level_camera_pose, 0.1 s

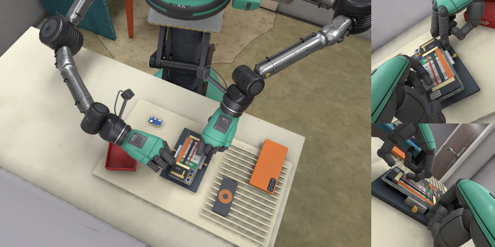R -34 693 223, 46 86 -22, 77 -51 -37, 0, tips 21 44 81, 17 49 124, 6 44 74, -10 40 67, -23 39 60. L 65 690 277, -15 99 6, 42 1 91, 16, tips 17 -25 106, 17 -68 108, 6 -43 75, -10 -40 67, -21 -39 59. Base. Camera 720, 2 90 44, 100 -2 0
R492673306546586478577449463000t500500500i500500500m500500500r500500500l500500500 L516672319485599506542501591016t500500500i500500500m500500500r500500500l500500500 B500500500

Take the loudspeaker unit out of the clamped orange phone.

R492676306545586478578450463000i500496498 L516673319485599506542501591016l499500500
